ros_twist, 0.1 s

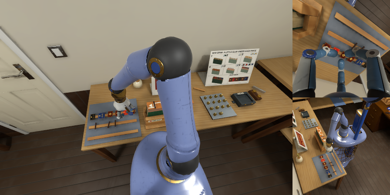R 378 212 956, -1 1 -100, 1 100 1, 21, tips 0 -19 133, 16 9 133, -16 9 132. Base. Head -10 54. Camera 12 138 1596, 58 -10 -81, -18 -98 0

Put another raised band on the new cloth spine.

twist: {linear: {x: 0.005, y: 0.149, z: -0.178}, angular: {x: 0.09, y: 0.03, z: 0.01}}
gripper: {position: 0.021}
thumb: {thumb_x: 0.000, thumb_y: 0.000, thumb_z: 0.000}
index: {index_x: 0.000, index_y: 0.000, index_z: 0.000}
middle: {middle_x: 0.000, middle_y: 0.000, middle_z: 0.000}
cmd_vel: {linear: {x: 0.000, y: 0.000}, angular: {z: 0.00}}
head: {pan: 0.00, tilt: 0.00}
